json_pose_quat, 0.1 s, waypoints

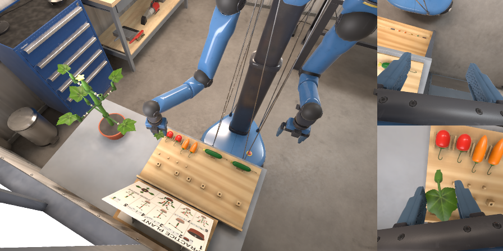R 473 -400 194, -3 2 -100, -25 97 2, 49. L 275 215 224, 0 0 -100, 0 100 0, 94. Base. Camera 879 -58 1158, -45 -20 -87, -37 93 -2
{"right": {"position": [0.473, -0.400, 0.194], "rotation": [0.012, 0.126, -0.992, -0.010], "gripper": 0.049}, "left": {"position": [0.275, 0.215, 0.224], "rotation": [0.001, 0.000, 1.000, 0.001], "gripper": 0.094}, "base": [0.000, 0.000, 0.000]}

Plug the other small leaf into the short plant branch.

{"right": {"position": [0.472, -0.399, 0.194], "rotation": [0.008, 0.122, -0.992, -0.011], "gripper": 0.039}, "left": {"position": [0.275, 0.216, 0.225]}, "base": [-0.018, -0.014, -0.114]}
